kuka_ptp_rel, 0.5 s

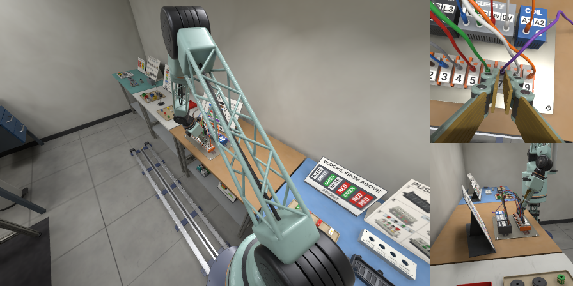R joints -9 54 102 -58 31 130, 862 -24 86, 16 -42 -89, -93 -36 0, 8. Torso joints 228. Base. Head -20 44. Camera 56 182 861, 68 -25 -70, -34 -94 0

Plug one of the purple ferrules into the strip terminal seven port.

PTP_REL {A1 0.03, A2 0.68, A3 0.01, A4 -0.96, A5 -0.38, A6 1.09}
GRIP(0.0)
